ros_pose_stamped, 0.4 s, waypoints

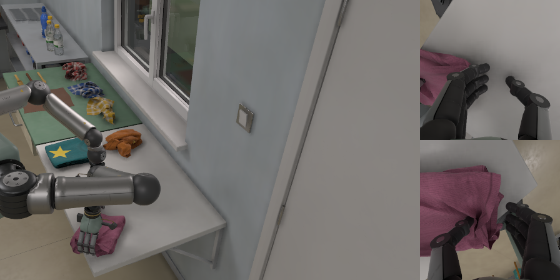R 330 -188 792, -10 -3 -99, -83 -54 10, 60, tips 0 -40 145, 23 37 147, 0 38 147, -23 38 147. L 489 -21 786, -13 -19 -97, 82 54 -21, 31, tips 0 39 145, 23 -10 147, 0 -10 147, -23 -10 147. Base. Camera -295 -1128 2049, 67 49 -55, 65 -75 12
right_pose: {position: {x: 0.3300, y: -0.1882, z: 0.7917}, orientation: {x: 0.878, y: -0.476, z: -0.038, w: 0.038}}
right_gripper: {position: 0.0595}
right_thumb: {thumb_x: 0.0000, thumb_y: -0.0397, thumb_z: 0.1453}
right_index: {index_x: 0.0230, index_y: 0.0372, index_z: 0.1470}
right_middle: {middle_x: 0.0000, middle_y: 0.0375, middle_z: 0.1468}
right_ring: {ring_x: -0.0230, ring_y: 0.0380, ring_z: 0.1465}
left_pose: {position: {x: 0.4886, y: -0.0212, z: 0.7861}, orientation: {x: -0.468, y: -0.876, z: 0.113, w: 0.013}}
left_gripper: {position: 0.0310}
left_thumb: {thumb_x: 0.0000, thumb_y: 0.0387, thumb_z: 0.1448}
left_index: {index_x: 0.0230, index_y: -0.0097, index_z: 0.1467}
left_middle: {middle_x: 0.0000, middle_y: -0.0100, middle_z: 0.1466}
left_ring: {ring_x: -0.0230, ring_y: -0.0103, ring_z: 0.1468}
base: {forward: 0.0000, left: 0.0000, turn_left: 0.000}

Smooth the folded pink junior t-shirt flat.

right_pose: {position: {x: 0.3332, y: -0.1854, z: 0.8137}, orientation: {x: 0.881, y: -0.471, z: -0.039, w: 0.034}}
right_gripper: {position: 0.0589}
right_thumb: {thumb_x: 0.0000, thumb_y: -0.0393, thumb_z: 0.1454}
right_index: {index_x: 0.0230, index_y: 0.0373, index_z: 0.1470}
right_ring: {ring_x: -0.0230, ring_y: 0.0384, ring_z: 0.1460}
left_pose: {position: {x: 0.4852, y: -0.0188, z: 0.8027}, orientation: {x: -0.469, y: -0.876, z: 0.116, w: 0.014}}
left_gripper: {position: 0.0313}
left_thumb: {thumb_x: 0.0000, thumb_y: 0.0393, thumb_z: 0.1450}
left_index: {index_x: 0.0230, index_y: -0.0099, index_z: 0.1470}
left_middle: {middle_x: 0.0000, middle_y: -0.0097, middle_z: 0.1464}
left_ring: {ring_x: -0.0230, ring_y: -0.0101, ring_z: 0.1465}
base: {forward: 0.0001, left: 0.0000, turn_left: 0.000}
